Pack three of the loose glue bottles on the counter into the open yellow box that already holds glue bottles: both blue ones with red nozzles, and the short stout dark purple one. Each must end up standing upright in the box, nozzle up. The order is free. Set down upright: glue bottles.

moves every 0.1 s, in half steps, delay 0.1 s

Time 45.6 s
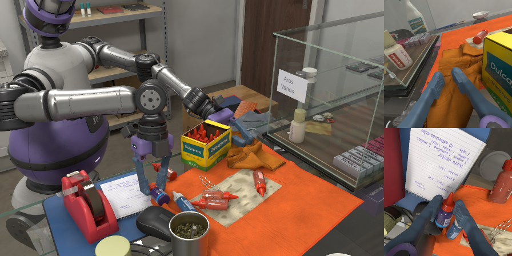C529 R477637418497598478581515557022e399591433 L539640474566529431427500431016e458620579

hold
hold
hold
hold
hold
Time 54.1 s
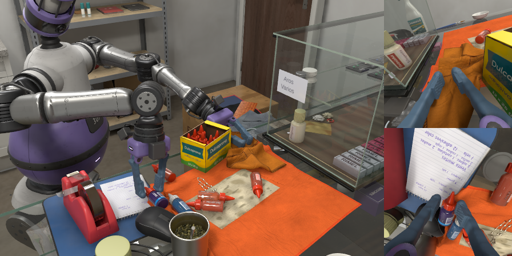C529 R476637417497597478581515557029e398592431 L539640474566529430427500431016e458620579

L513506514
L515506513
R500502500
hold
hold
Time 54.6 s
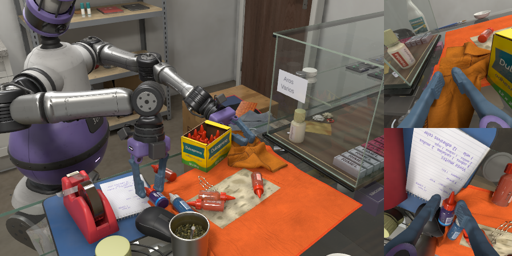C529 R476637417497597478581515557029e398592431 L541640476566529430427500431016e459620581

hold
L508508507
L510508508
L512508510
L513508512
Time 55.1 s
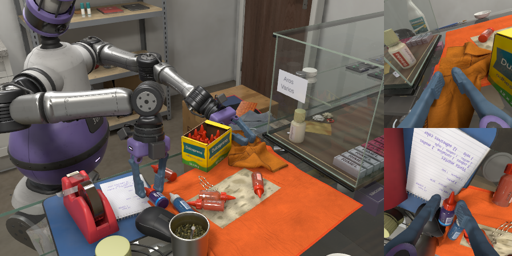C529 R475637417497598478581515557029e398592431 L541640477566529430427500432016e460620581

L513508514
L513508512
L512508510
L508508507
hold
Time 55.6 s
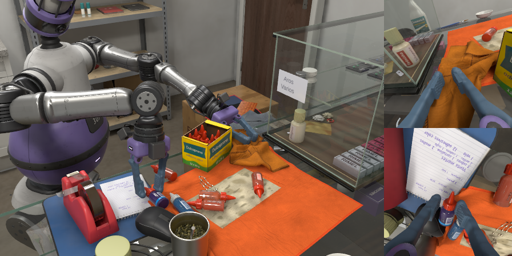C529 R475637417497598478581515557029e398592431 L543640478566529430427500431016e460620582

hold
hold
R500502498 L503510504
R497504496 L502510502
R495506495 L502510502
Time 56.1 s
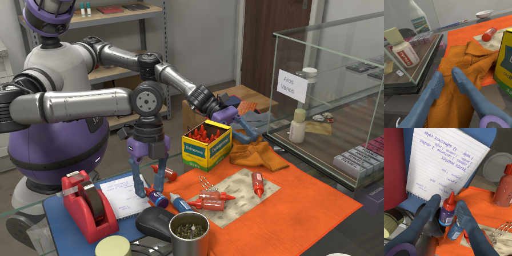C529 R475637417497598478581515557029e398592431 L543640479566528430427500431016e460620582

R494508493
R494508491
R492508491
hold
hold
